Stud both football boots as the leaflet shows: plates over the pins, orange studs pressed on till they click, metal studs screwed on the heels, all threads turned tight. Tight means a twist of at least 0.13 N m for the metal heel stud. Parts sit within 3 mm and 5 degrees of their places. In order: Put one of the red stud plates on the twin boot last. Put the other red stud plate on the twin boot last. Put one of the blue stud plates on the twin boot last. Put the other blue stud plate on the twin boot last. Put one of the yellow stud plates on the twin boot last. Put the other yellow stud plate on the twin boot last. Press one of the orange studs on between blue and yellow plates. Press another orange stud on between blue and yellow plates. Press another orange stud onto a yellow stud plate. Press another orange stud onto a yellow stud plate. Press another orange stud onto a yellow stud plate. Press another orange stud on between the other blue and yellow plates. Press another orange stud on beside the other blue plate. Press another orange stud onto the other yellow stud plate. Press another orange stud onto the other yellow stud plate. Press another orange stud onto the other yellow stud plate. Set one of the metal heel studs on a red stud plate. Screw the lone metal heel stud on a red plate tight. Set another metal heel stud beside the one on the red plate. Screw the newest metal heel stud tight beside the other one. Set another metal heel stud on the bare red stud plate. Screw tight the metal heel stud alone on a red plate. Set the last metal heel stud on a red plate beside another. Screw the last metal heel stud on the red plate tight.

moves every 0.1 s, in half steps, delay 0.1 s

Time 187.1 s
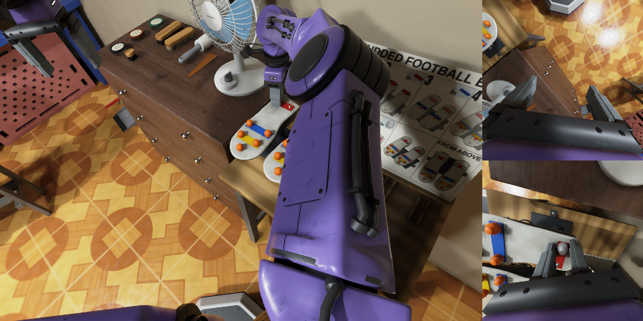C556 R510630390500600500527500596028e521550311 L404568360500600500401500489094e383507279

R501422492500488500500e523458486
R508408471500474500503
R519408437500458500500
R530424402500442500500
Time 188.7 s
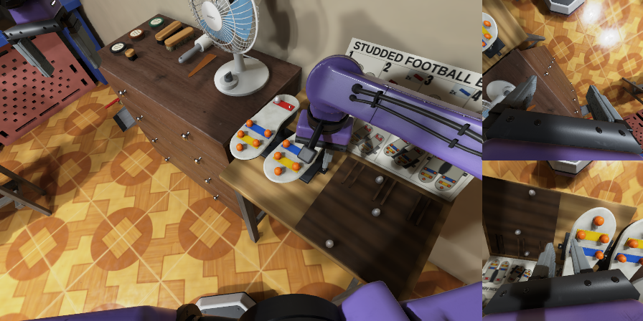C556 R528623323499600501402499518031e575563253 L404568360500600500401500489094e383507279

R532584376498402498500
R531594382498408498500
R530604392498416498500e437612351
R525600410498428498500e434586371
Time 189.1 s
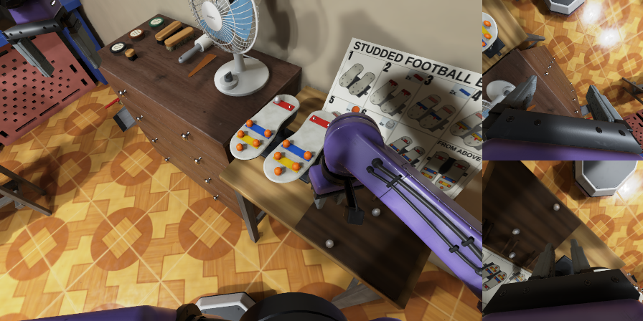C556 R533637304499600501405499468031e570586229 L404568360500600500401500489094e383507279

R519588431498446498500e447552406
R512580453498460498500e470516442
R509588467498470498500e487500465
R506580478500476498500e497492482
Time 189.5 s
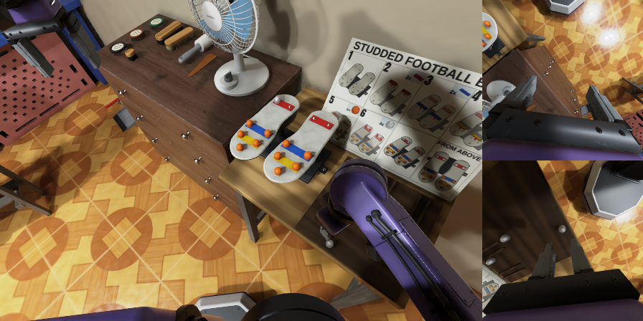C556 R535649296499600500416499446031e563593217 L404568360500600500401500489094e383507279

R505556486
R503526492
hold
hold
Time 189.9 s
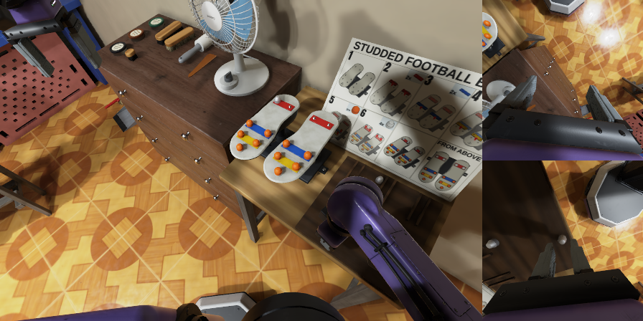C556 R536658294500600500421500439031e563592215 L404568360500600500401500489094e383507279

hold
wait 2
R500502500
hold
hold
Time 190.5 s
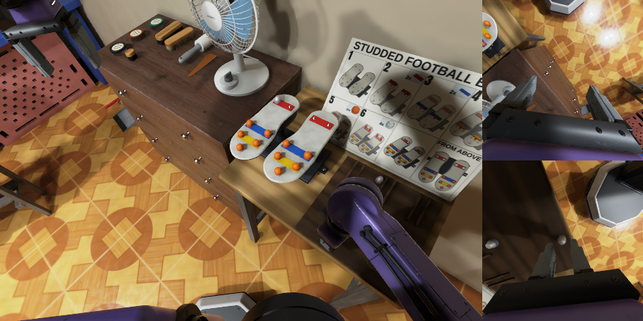C556 R536658294500600500421500439031e563592215 L404568360500600500401500489094e383507279

hold
R502514502
R502528502
R502540502e496512506
R500540502e492516503
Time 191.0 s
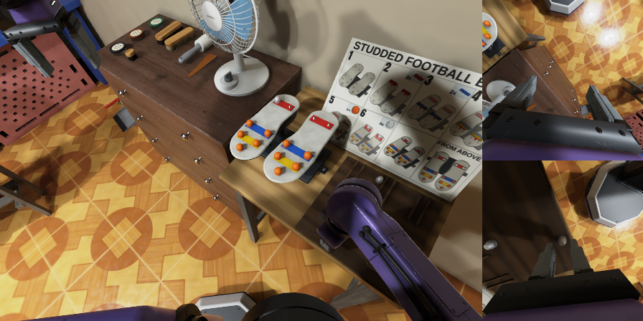C556 R536660294500600500421500439031e563592216 L404568360500600500401500489094e383507279

R500536500
R500530500
R500520500
hold
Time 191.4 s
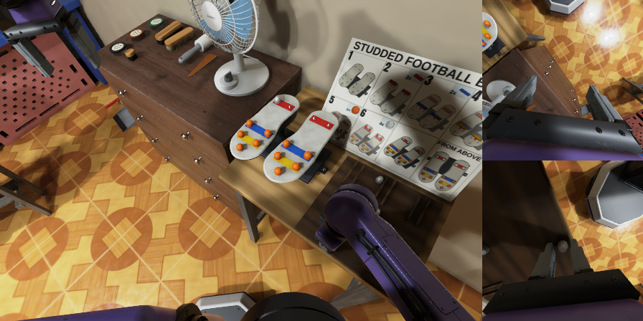C556 R536666294500600500421500439031e562594216 L404568360500600500401500489094e383507279

hold
R500500500500500500469
hold
hold
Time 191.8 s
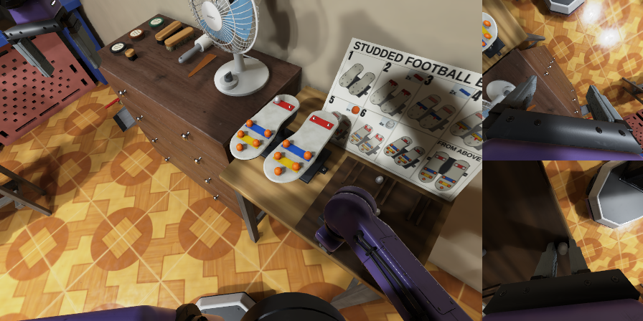C556 R536667294500600500421500439018e562594216 L404568360500600500401500489094e383507279

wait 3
R498482500
R498460502500498500500e506488498
R498430506500490500500e514478503
R497408514500476500500e521472514
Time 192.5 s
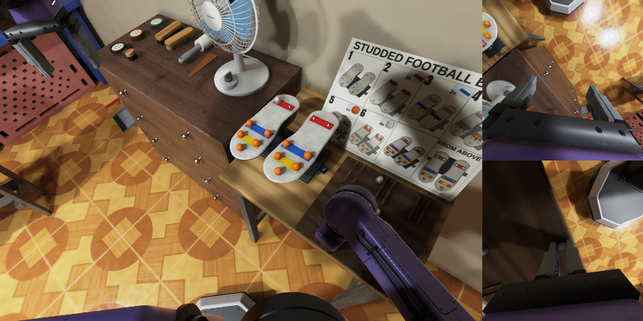C556 R536664294500600500421500438018e563593216 L404568360500600500401500489094e383507279

R494386528500452500500e531464537
R490374545498430500500e543456562
R485374565498408500500e549448592
R482380583498394500500e549440616
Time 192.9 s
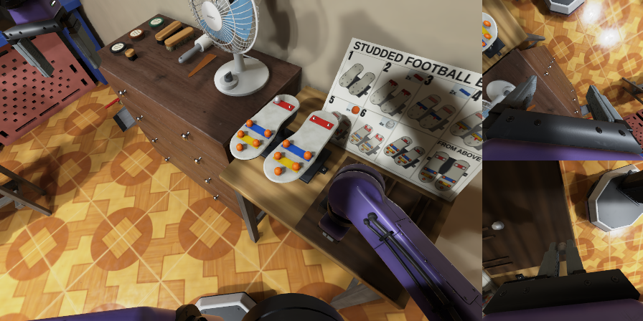C556 R535649298500600501435500424018e566589220 L404568360500600500401500489094e383507279

R479396597500386500500e542428630
R478410607500382500500e536410633
R477426611502382500500
R477438615502382500500
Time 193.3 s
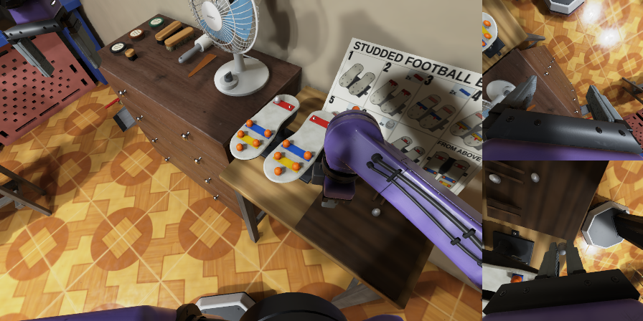C556 R532630314500600499497499400018e575573245 L404568360500600500401500489094e383507279

R479450617502382500500
R481460621502382500500e460322629
R478470625502382500500
R474478630502382502500
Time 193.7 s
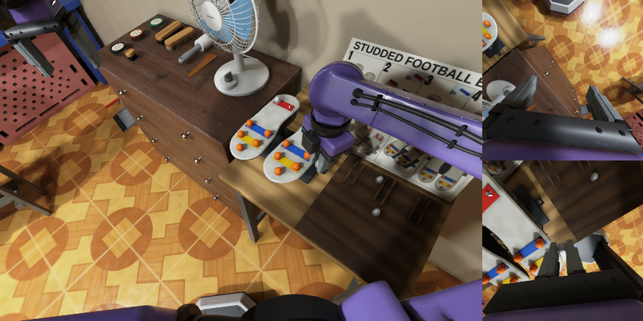C556 R529622332501600499558498419018e571545266 L404568360500600500401500489094e383507279

R469484636504380502500
R467490640504380502500
R467498644504384502500
R467502644502392502500e414520604
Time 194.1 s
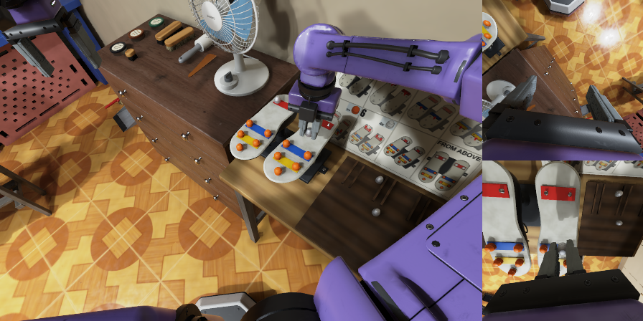C556 R524620353501600499595499470018e558537284 L404568360500600500401500489094e383507279

R471506622502414502500
R476508598502436502500
R483512591502454500500
R485514589502462500500
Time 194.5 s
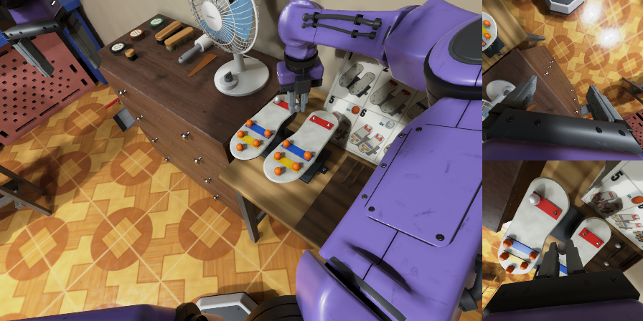C556 R520620372500600499599500516018e546542298 L403568360500600500401500489094e383507279

R489512569502474500500
R493510544
hold
hold
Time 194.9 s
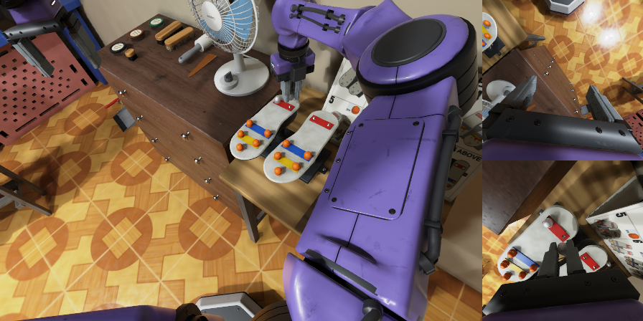C556 R518622382500600499595500530018e538546304 L403568360500600500401500489094e383507279

hold
hold
R502516500
R500530500
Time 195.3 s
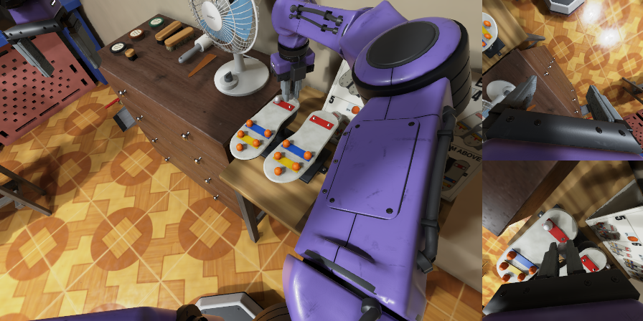C556 R518622382500600500595500530018e538546304 L404568360500600500401500489094e383507279

R500538498
R500536498
R502530498
R500522500
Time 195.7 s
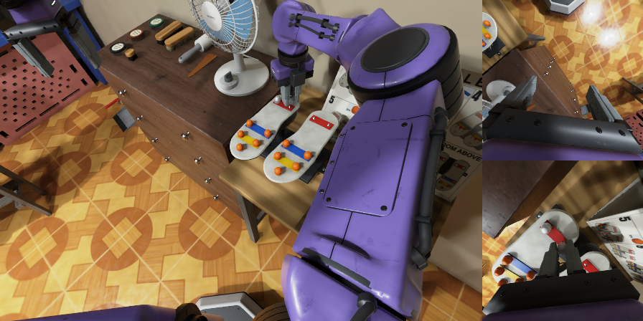C556 R518627382500600499595500530018e537549304 L404568360500600500401500489094e383507279

R500516500
R498512500
hold
R500504500
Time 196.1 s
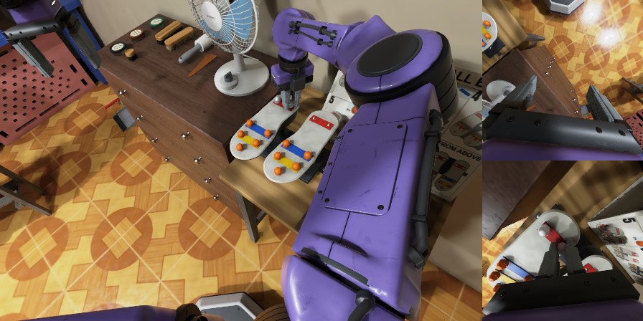C556 R518630382500600500595500530018e537550305 L403568360500600500401500489094e383507279

hold
hold
hold
R500502500502546500500
R500502500502592500500
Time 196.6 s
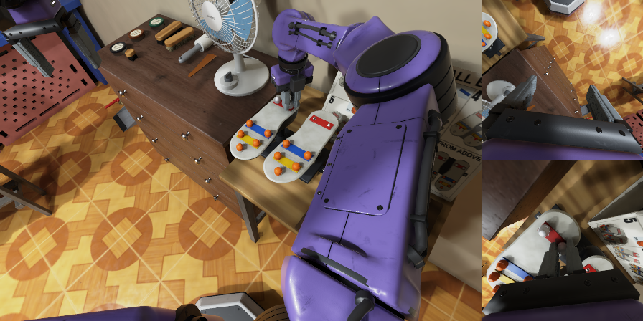C556 R518630382500600500595500530018e537550305 L403568360500600500401500489094e383507279

R500502500500630500500e492486501
R500502500500644500500
R500502500498648500500
R500502500500650500500
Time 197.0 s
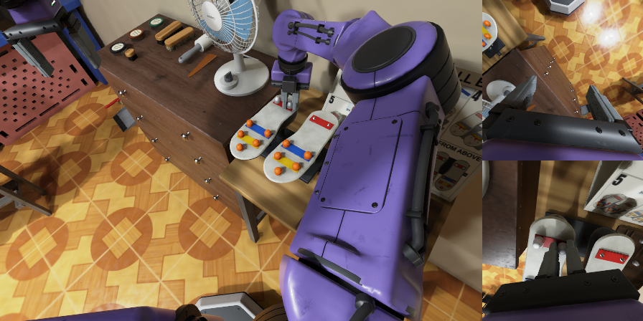C556 R518630382500600500593500464018e536547305 L404568360500600500401500489094e383507279

R500502500500650500500
R500502500500650500500e484484505
R500502500500650502500
R500502500500652502500
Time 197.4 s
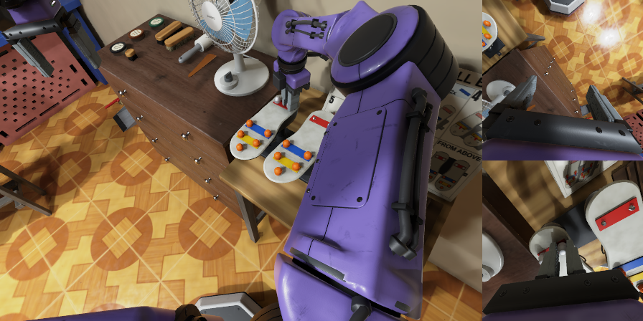C556 R518630382500600500528500404018e532543306 L403568360500600500401500489094e383507279

R502502500500652502500
R502502500498652500500
R502502500498650500500
R500502500500650500500
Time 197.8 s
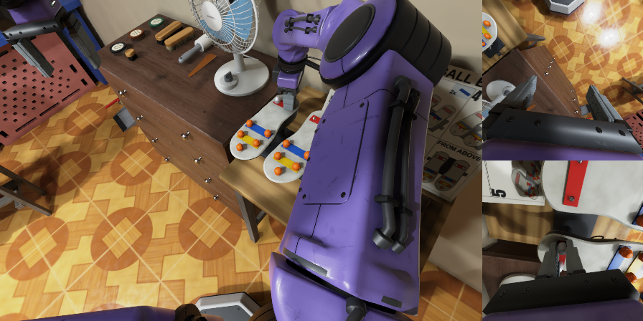C556 R518630382500600500448500414017e528540307 L403568360500600500401500489094e383507279

R500502500500650500500
R500502500500650500500e472486504
R500502500500652500500
R500502498500652500500
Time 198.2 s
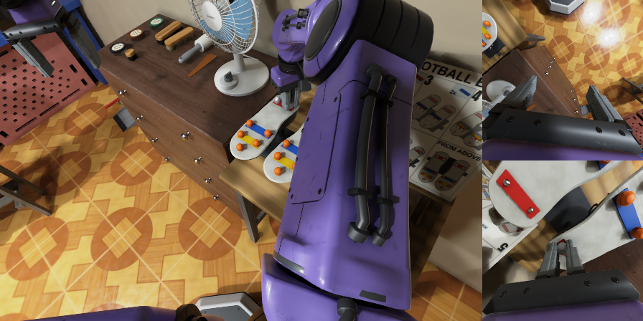C556 R518630383500600500405500470017e525538307 L404568360500600500401500489094e383507279

R500502498500652502500
R500502498500650502500
R500502500500650502500
R500502500500650500500
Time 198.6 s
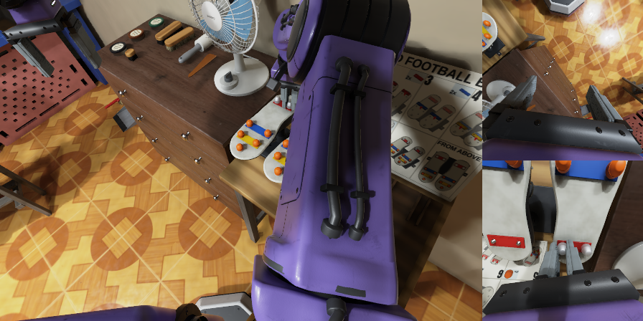C556 R518631382500600500419500558017e518536308 L404568360500600500401500489094e383507279

R500502500500650500500e471498506
R500502500500650502500
R500502500500650502500
R500502500500644502500
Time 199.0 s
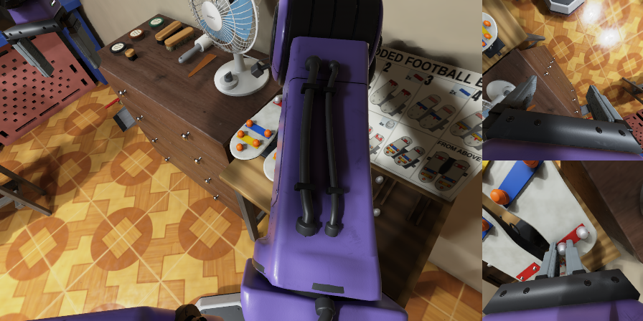C556 R518631382500600500477500597017e515535309 L403568360500600500401500489094e383507279

R500502500500606500500
hold
hold
hold
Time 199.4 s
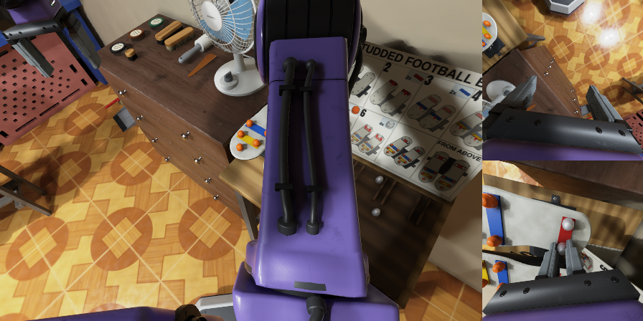C556 R518631382500600500533500594017e511535309 L403568360500600500401500489094e383507279

R500502500500502500500
hold
hold
R500502500500500500511
hold
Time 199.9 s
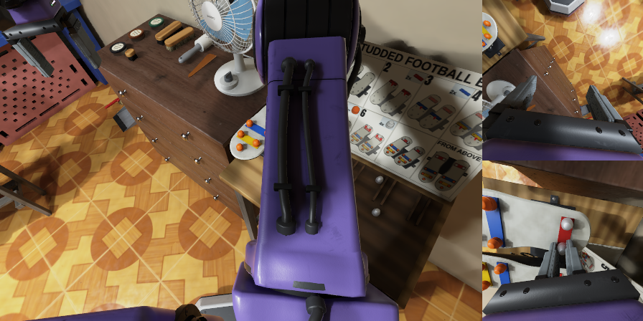C556 R518631382500600500534500594017e511535309 L403568360500600500401500489094e383507279

hold
hold
R498498500500490500500
R498496500500474500500
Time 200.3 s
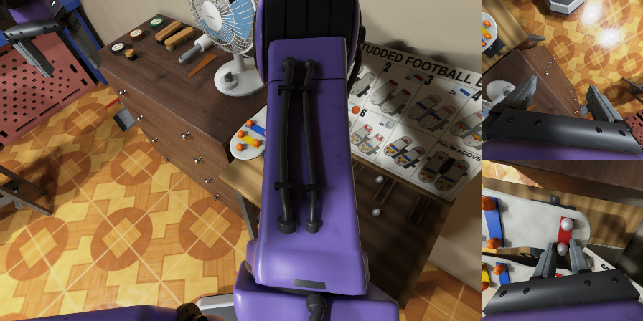C556 R518631382500600500534500594028e511535309 L404568360500600500401500489094e383507279

R500498500500444500500
R500498500500410500500
R502500500500380500500
R500498500500364500500
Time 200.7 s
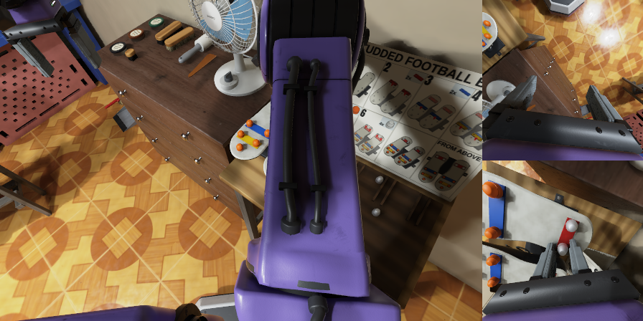C556 R518631382500600500510500599028e512535309 L403568360500600500401500489094e383507279

R500498500500356500500
R500500500500354498500
R500500500500354498500
R500500500500354500500
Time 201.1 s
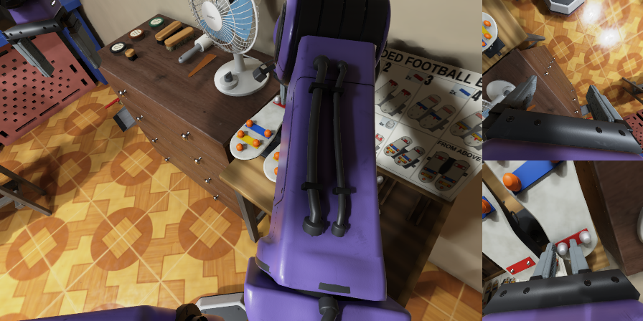C556 R518631382500600500431500573028e518536308 L404568360500600500401500489094e383507279

R500500500500354500500e539512495
R500500500500354500500
R500500500500354500500
R500500498500354500500
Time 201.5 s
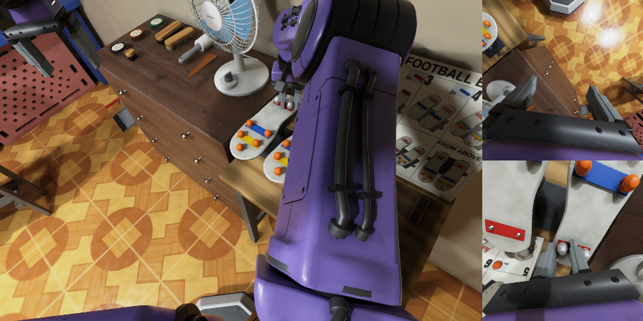C556 R518631382500600500400500501028e523538308 L404568360500600500401500489094e383507279

R500500500500354500500
R500500500500354500500
R500500500500352500500
R500500500500354498500e527518494
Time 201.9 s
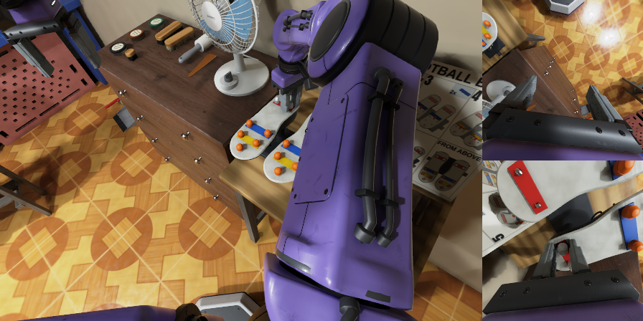C556 R518631382500600500423500436028e526540307 L404568360500600500401500489094e383507279

R500498500502354500500
R500498500502354500500
R500500498500354500500
R500500500500352498500
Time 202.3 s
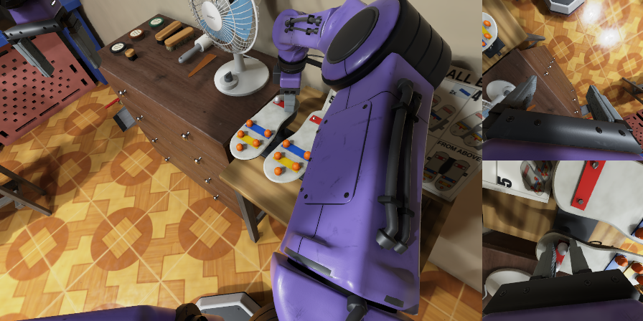C556 R518631382500600500502500400028e531543306 L404568360500600500401500489094e383507279

R500500500500354498500
R500500500500354500500e520524496
R500500500500354500500
R500500500500354500500
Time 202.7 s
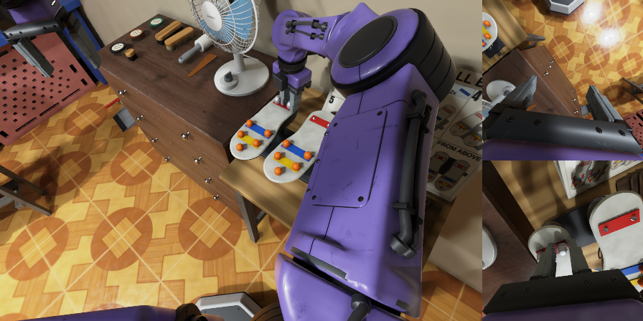C556 R518631382500600500573500432028e534546305 L403568360500600500401500489094e383507279

R500500500500376500500
R500500500500420500500
hold
hold
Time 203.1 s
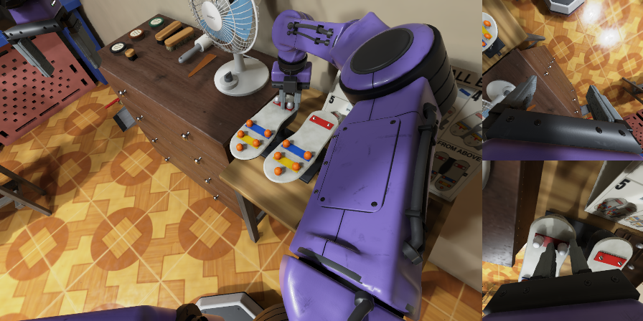C556 R518631382500600500599500488028e536548305 L404568360500600500401500489094e383507279

R500498500502496500472
hold
hold
hold
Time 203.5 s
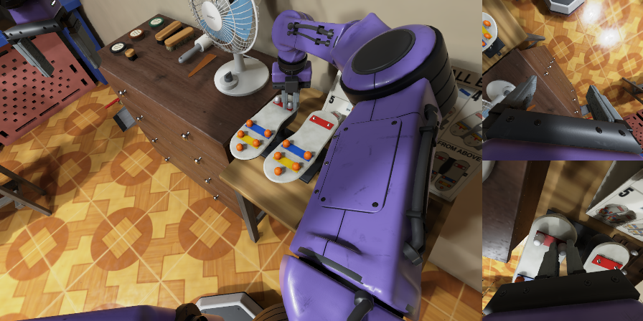C556 R518631382500600500600500491018e536548305 L404568360500600500401500489094e383507279

R500500500500526500500
R500500500500570500500
R500500500500610500500e488486503
R500500500500636500500
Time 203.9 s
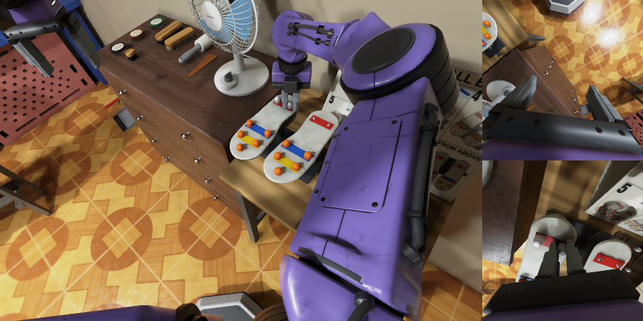C556 R518631382500600500596500472018e535547305 L404568360500600500401500489094e383507279

R500500500500646502500
R500500500500650502500e486482501
R500500500500652500500
R500500500500652500500
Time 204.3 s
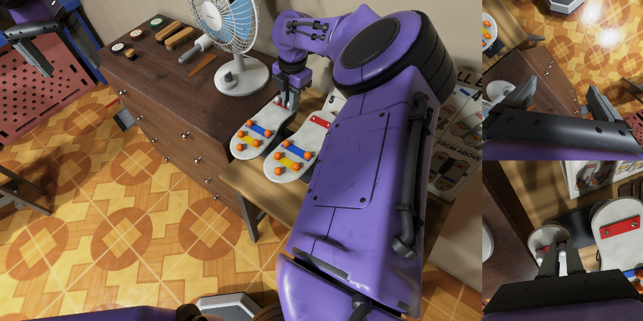C556 R518631382500600500548500412018e532544306 L403568360500600500401500489094e383507279

R500500500500652500500
R500500500500650500500
R500500500500650500500e480484504
R500500500500650500500
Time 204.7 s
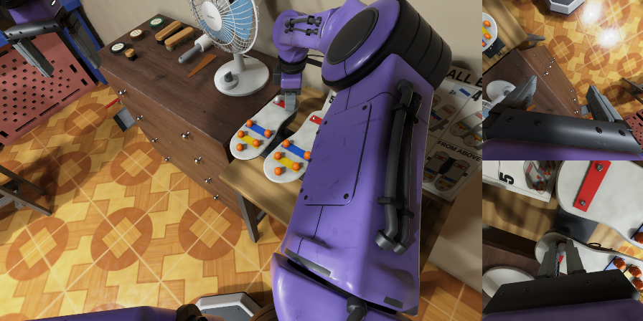C556 R518631382500600500477500403018e530542306 L404568360500600500401500489094e383507279

R500500500500652500500
R500500500500652500500
R500500500500652500500
R500500500500650500500
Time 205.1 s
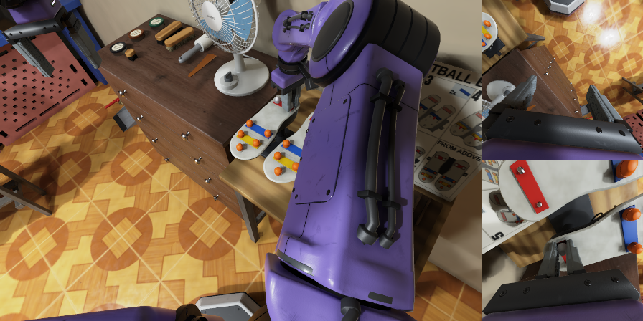C556 R518631382500600500408500460018e524538307 L404568360500600500401500489094e383507279

R500500500500650500500
R500500500500650500500
R500500500500652500500
R500498500500652500500e472492504
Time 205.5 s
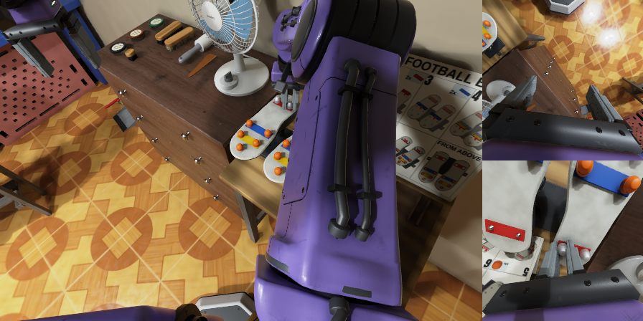C556 R518631382500600500408500540018e519536308 L404568360500600500401500489094e383507279

R500498500500652500500
R500498500500650500500
R500498500500650500500
R500498500502650500500
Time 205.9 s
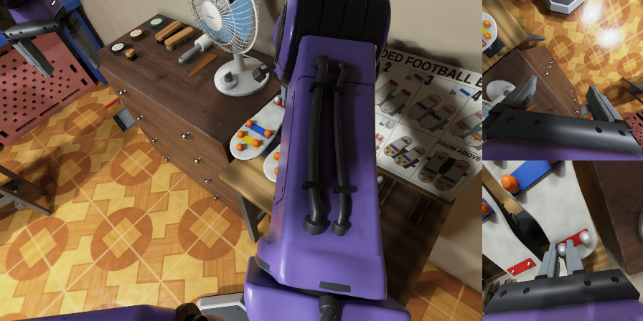C556 R518631382500600500458500591018e516536309 L404568360500600500401500489094e383507279

R500498500500626500500
R500498500500584500500
hold
hold
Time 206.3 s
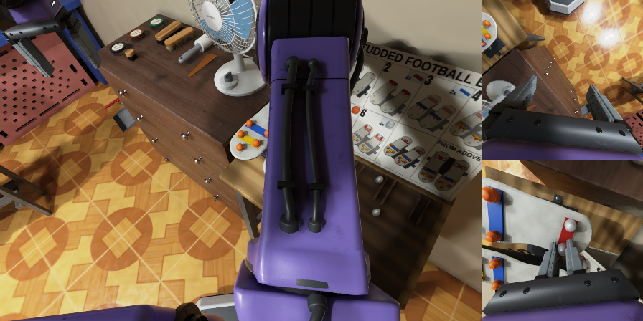C556 R518631382500600500530500595018e511535309 L404568360500600500401500489094e383507279

hold
hold
R500498500500500498510
hold
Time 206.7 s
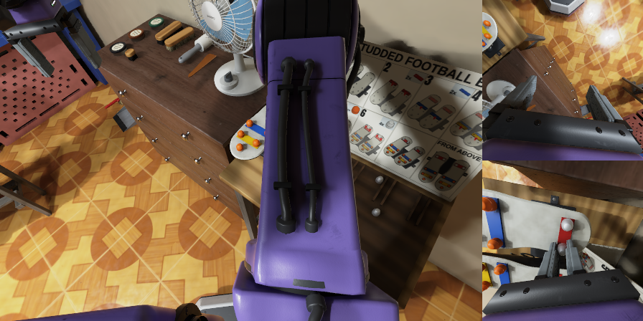C556 R518631382500600500534500594018e511535309 L404568360500600500401500489094e383507279

hold
hold
R500500500500492500500
R500502500500454500500
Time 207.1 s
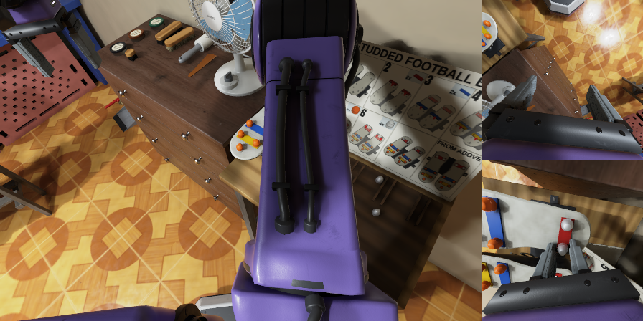C556 R518631382500600500534500594028e510535309 L403568360500600500401500489094e383507279

R500500500500410500500
R500500498500374500500
R502500498500356500500
R500500498500350500500
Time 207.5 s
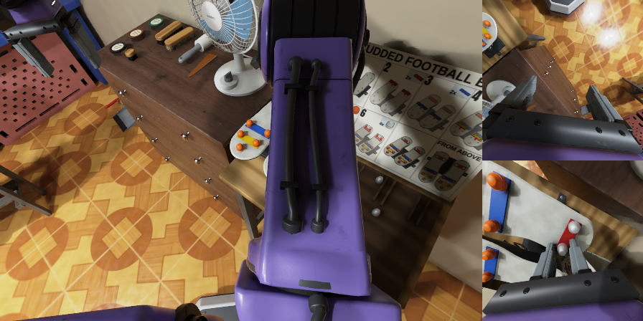C556 R518631382500600500497500600028e512535309 L403568360500600500401500489094e383507279

R500500500500350500500e540508495
R500500500500350500500
R500500500500350500500
R500498500500348500500
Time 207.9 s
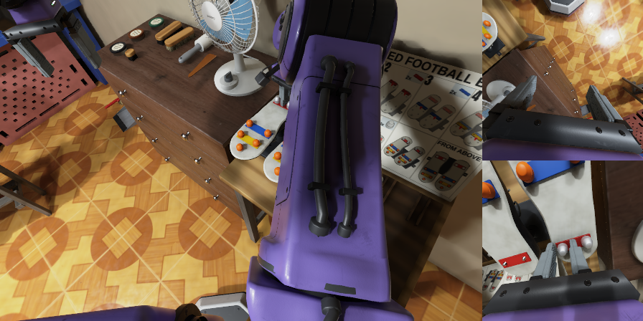C556 R518631382500600500419500558028e520536308 L403568360500600500401500489094e383507279

R500498500500348500500
R500500500500348500500
R500500500500350498500
R500500500500350498500
